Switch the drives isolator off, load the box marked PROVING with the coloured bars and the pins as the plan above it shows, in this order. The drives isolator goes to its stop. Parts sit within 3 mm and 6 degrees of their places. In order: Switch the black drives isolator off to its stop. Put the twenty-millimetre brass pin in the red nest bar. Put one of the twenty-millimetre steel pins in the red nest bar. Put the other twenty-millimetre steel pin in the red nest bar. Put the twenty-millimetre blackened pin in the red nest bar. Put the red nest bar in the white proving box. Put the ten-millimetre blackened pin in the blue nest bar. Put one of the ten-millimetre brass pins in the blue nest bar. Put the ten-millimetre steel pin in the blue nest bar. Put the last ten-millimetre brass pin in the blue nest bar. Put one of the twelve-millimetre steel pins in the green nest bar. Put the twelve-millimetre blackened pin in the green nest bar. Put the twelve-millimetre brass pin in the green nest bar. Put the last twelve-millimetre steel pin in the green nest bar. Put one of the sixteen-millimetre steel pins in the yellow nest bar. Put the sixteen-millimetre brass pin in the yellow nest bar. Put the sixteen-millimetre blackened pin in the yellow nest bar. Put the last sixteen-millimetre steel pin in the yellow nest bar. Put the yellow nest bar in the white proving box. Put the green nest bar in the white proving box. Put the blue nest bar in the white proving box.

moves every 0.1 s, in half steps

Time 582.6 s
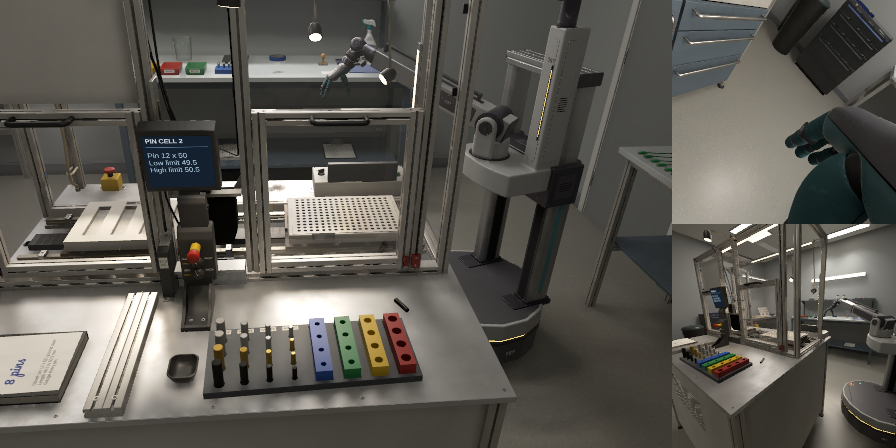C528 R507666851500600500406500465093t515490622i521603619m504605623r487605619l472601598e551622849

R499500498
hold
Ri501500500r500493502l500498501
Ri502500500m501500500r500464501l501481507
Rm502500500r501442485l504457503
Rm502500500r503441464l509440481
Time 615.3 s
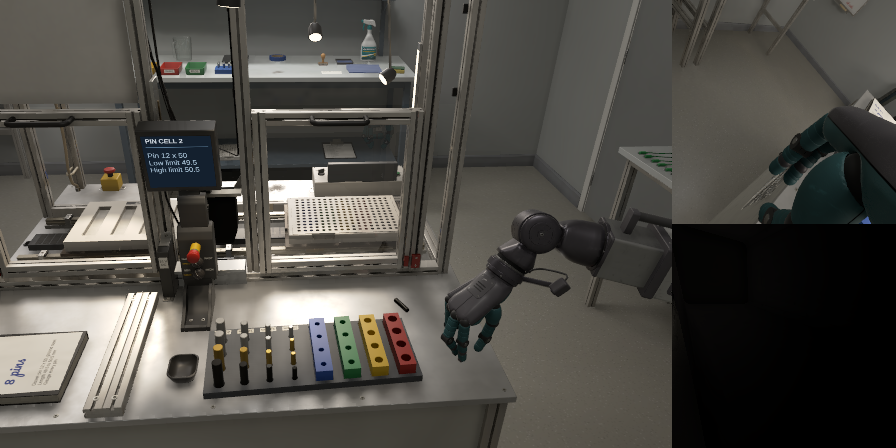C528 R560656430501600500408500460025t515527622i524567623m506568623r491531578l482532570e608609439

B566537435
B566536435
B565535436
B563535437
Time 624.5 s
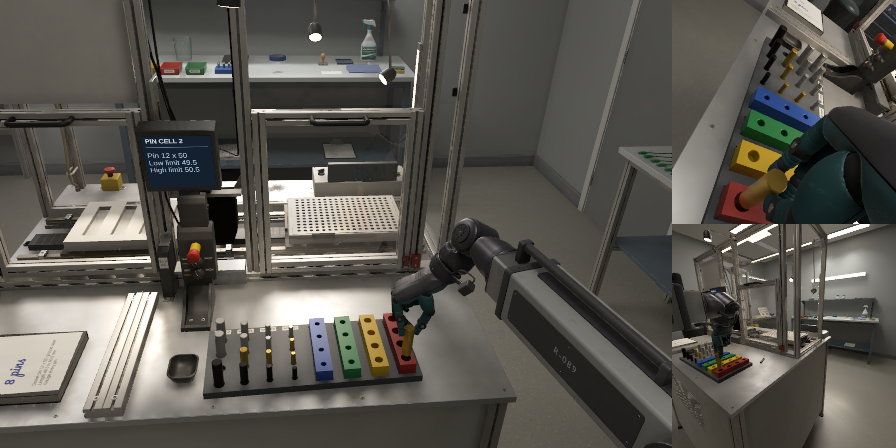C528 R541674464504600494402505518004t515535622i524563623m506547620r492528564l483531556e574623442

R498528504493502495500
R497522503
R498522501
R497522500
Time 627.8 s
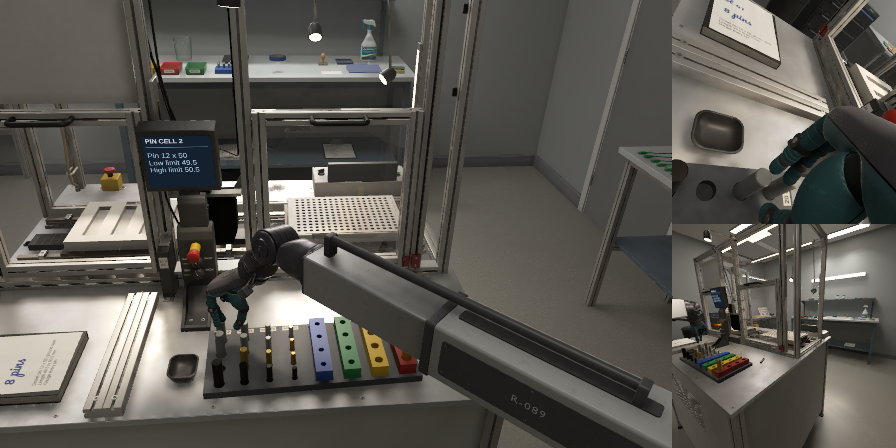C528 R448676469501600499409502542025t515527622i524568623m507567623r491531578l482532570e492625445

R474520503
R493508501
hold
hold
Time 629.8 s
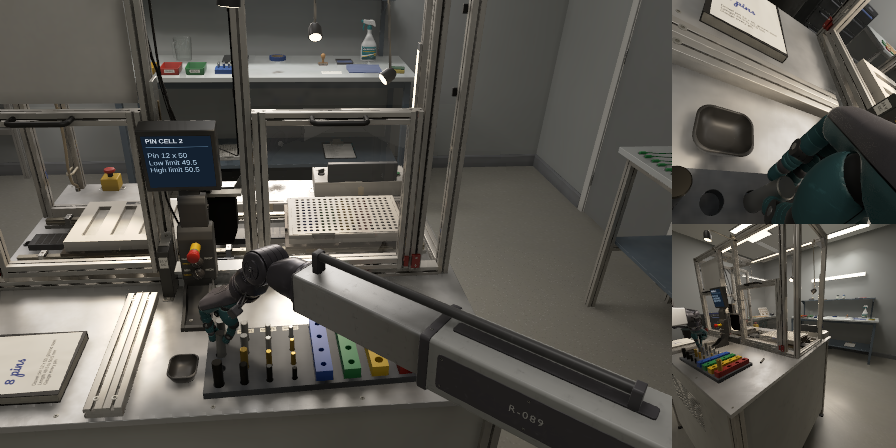C528 R444685469500600500410500543012t515533622i523560622m506562623r491529571l484530561e490632444

R506452501m500494497r500499496l500500498
R518430501i499495499r500500496l500501498
R540424502t500513496r500500496
R565430504
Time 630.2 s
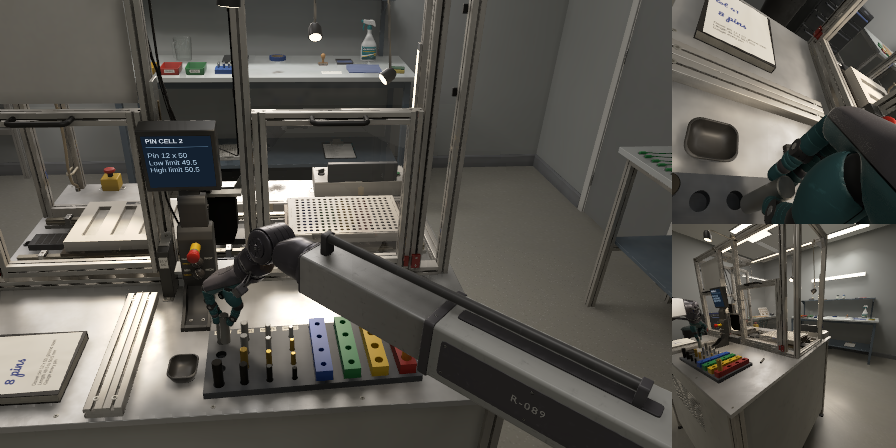C528 R449671469500600501410500543012t515534622i523560622m506562623r492528567l483531557e494621444

R583442505r500500497
R596456505
R600470507
R602476506
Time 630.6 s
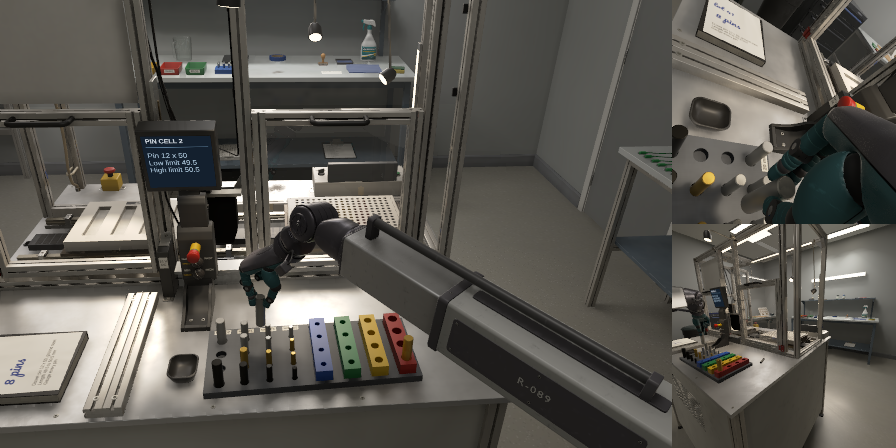C528 R466662470500600501410499543012t514534622i523560622m506562623r492528565l483531557e512613443

R603482504
R605488506499500498500
R605492506
R605496506
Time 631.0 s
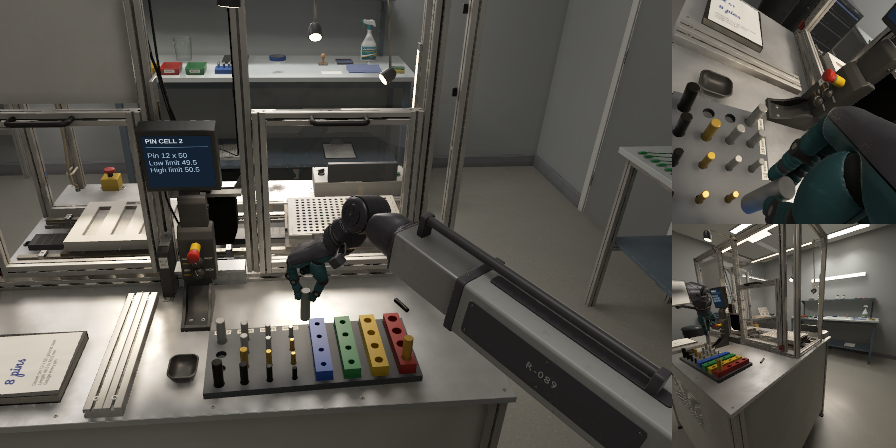C528 R491658471499600500410499543012t514534622i523560622m506562623r492528565l483531557e533610442

R605500506
R606504507
R606506507
R605510506
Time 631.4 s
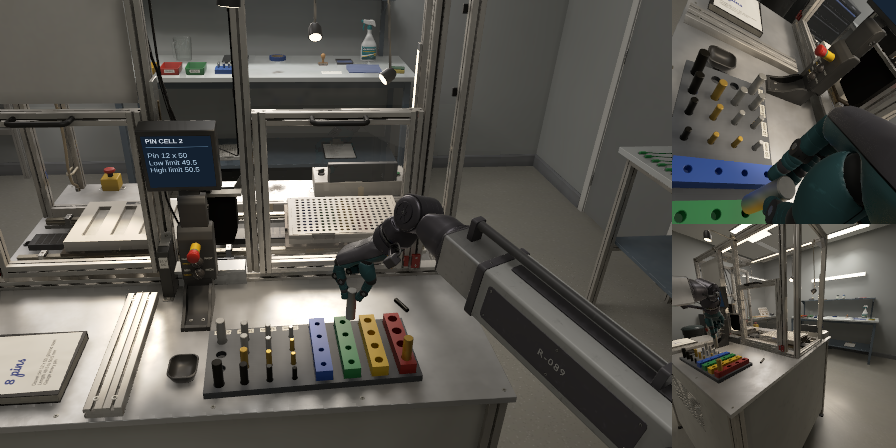C528 R515658471499600500410499543012t514534622i523560622m506562623r492528565l483531557e553611441

R602518506
R600528507
R583534505
R555540505
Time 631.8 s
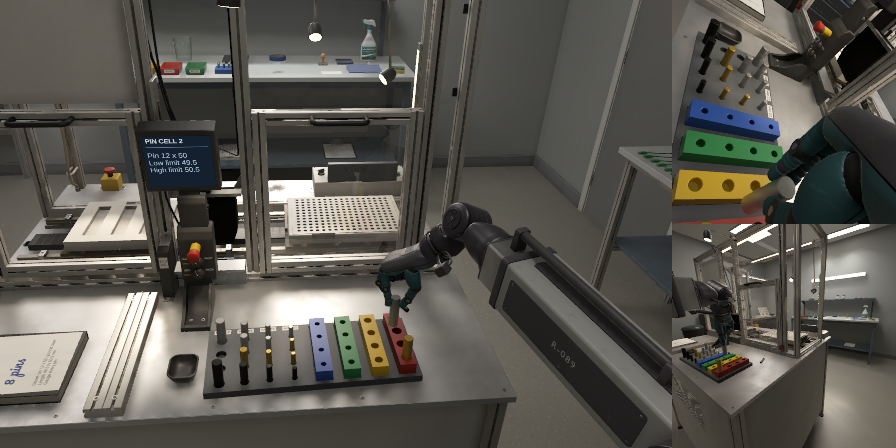C528 R536664472499600500410499543012t514534622i523560622m506562623r492528565l483531557e571616440

R527534502
R510516502
hold
hold
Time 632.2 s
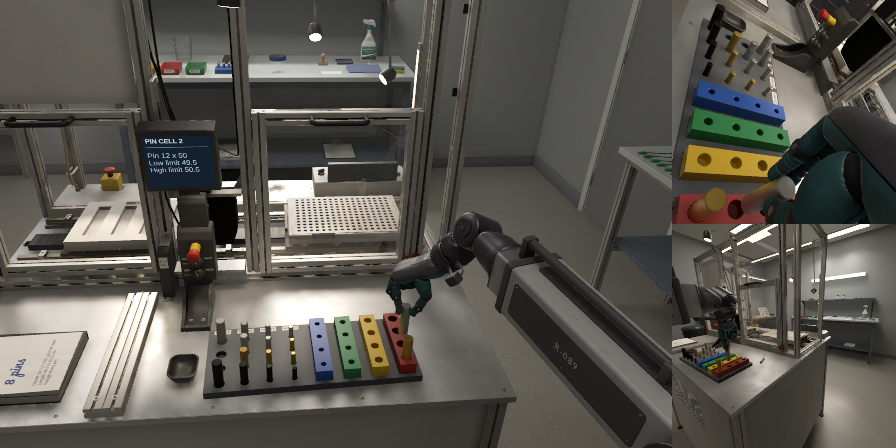C528 R540668472500600500410500543012t514534622i523560622m506562623r492528565l483531557e574619440

hold
hold
R497514500
R497528500
R497532500
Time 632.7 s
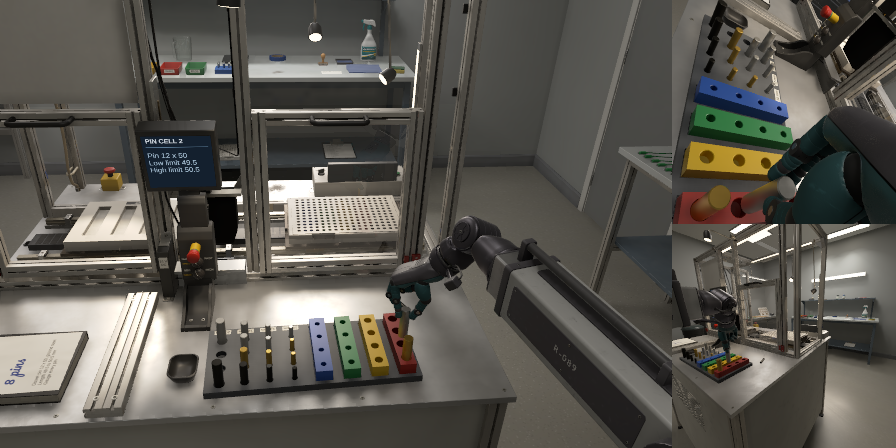C528 R540671472500600500410500543012t514534622i523560622m506562623r492528565l483531557e574622440

R497530500
R499528498
R499522498
R497522500
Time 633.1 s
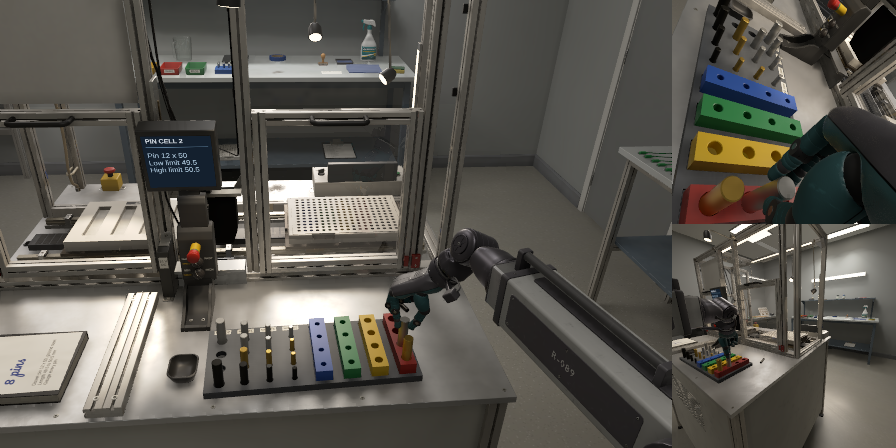C528 R540677472500600500410500543012t514534622i523560622m506562623r492528565l483531557e574626440

R494520499
R494512499
R497504500
hold
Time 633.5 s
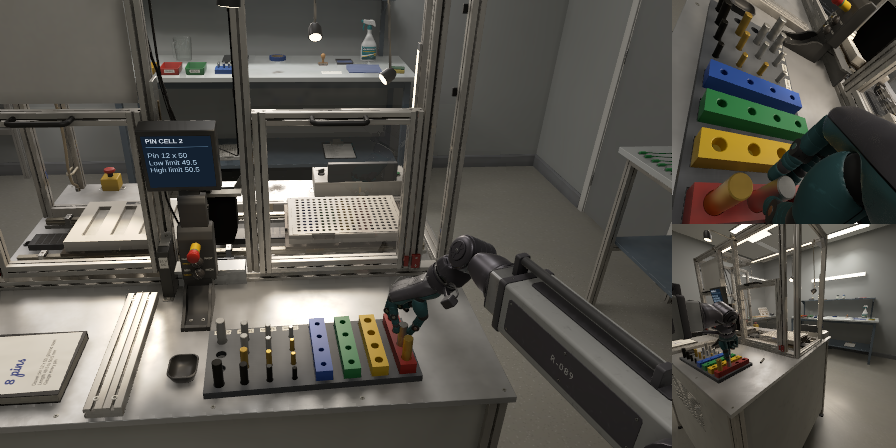C528 R539680472500600500410500543012t514534622i523560622m506562623r492528565l483531557e574629440

hold
Rt501509497i500496499m500494498
R498500501t500503499i500499500m500498499r500500499
Rt500499500i500501500m500501500r500500499l500500499
R497498500r499500500l500500499
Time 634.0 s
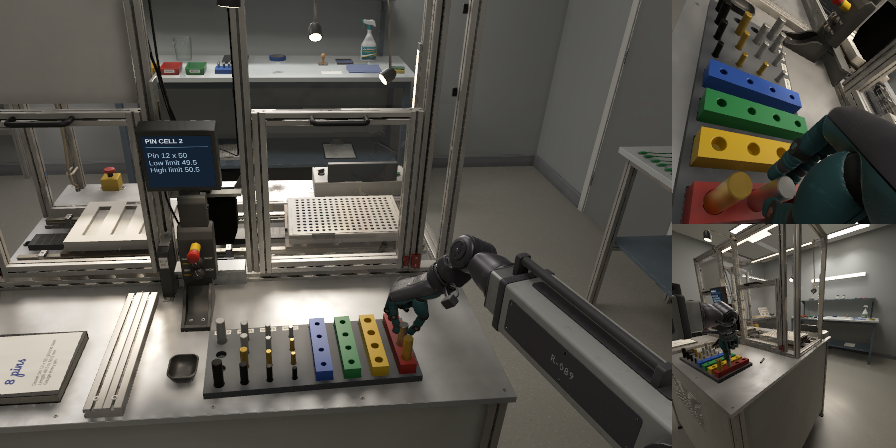C528 R539680472500600500410500543014t514533622i524561623m506563623r492528565l483531556e574629440

Rt500499500i500501500m500501500r499500500l500500501
R497494500i500501500m500501500r501500500l500500501
R496476501t500497500i499503500m500503500r501500500
R487458500t500499500i500502500m500501500l500500501
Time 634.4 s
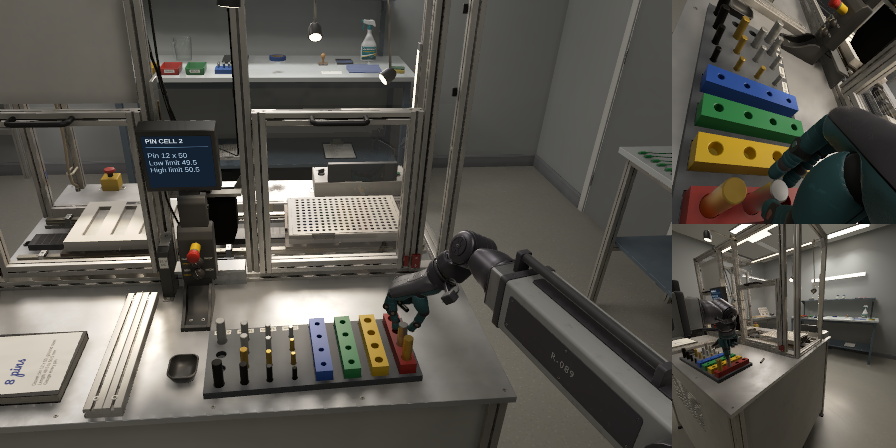C528 R539676472500600500410500543019t514530622i523563623m506566623r492528566l483531557e573627440

R453458502t500496500i500504500m500504500r500500502l500500502
R415468506i500504500m500502500r500500503l500500505
R397480509t501498500i500503500m500501500r499502506l500500509
R394490508r499502506l500500505
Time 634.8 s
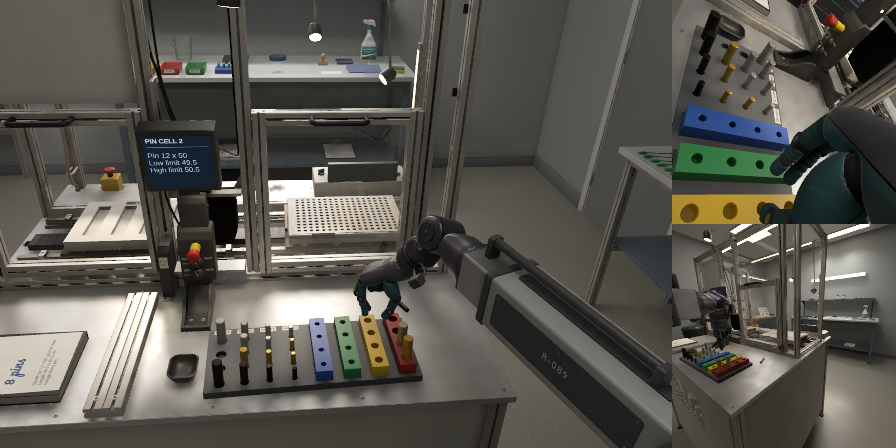C528 R521670473501600500410501543025t514528622i523567623m506568623r492529571l482531563e561621442

R393494507r500501505l500501507
R393498507r500501504l500501506
R393500507r500501503
R393502507r500501503
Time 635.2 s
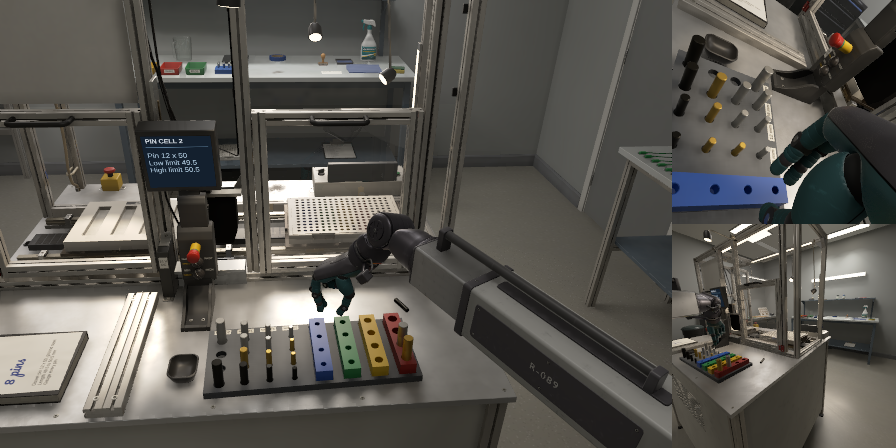C528 R498670475501600500410501543025t515528622i523567623m506567623r492531577l482532569e541620446

R393502507l500501502
R393504507
R393506507
R393508507
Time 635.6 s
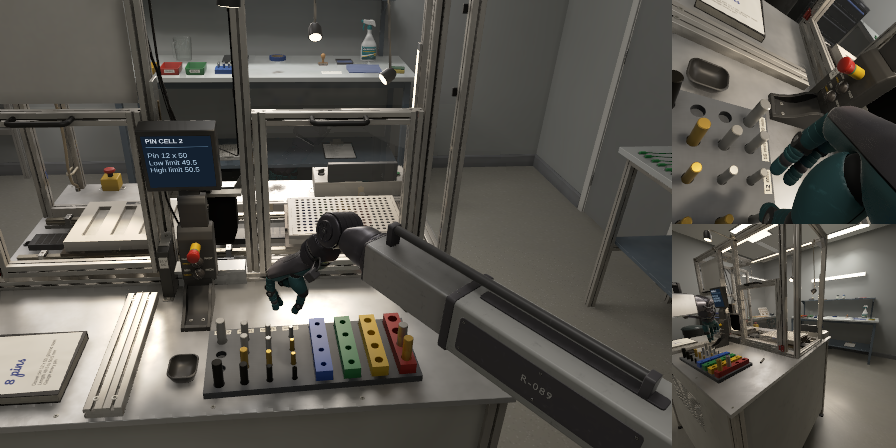C528 R475671477501600500410501543025t515528622i523567623m506567623r492531578l482532570e520620449

R394510508
R394512508
R394516508
R400522506
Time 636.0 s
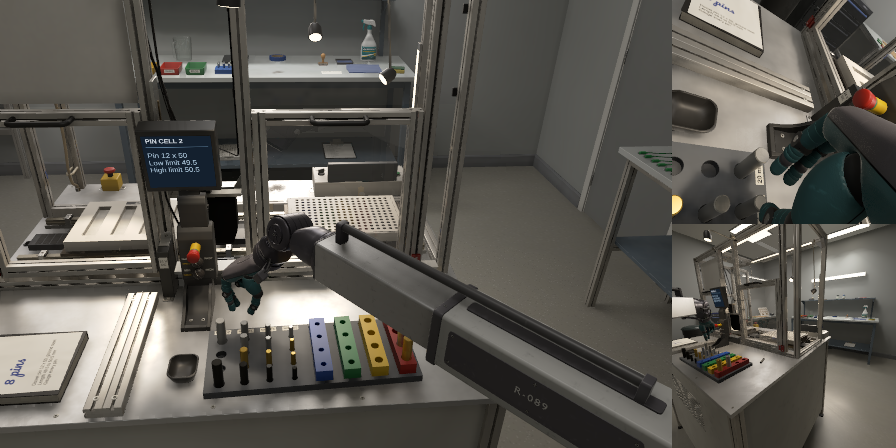C528 R452674479501600500410501543025t515528622i523567623m506567623r492531578l482532570e499622453

R421528504
R447528504
R474518503
hold
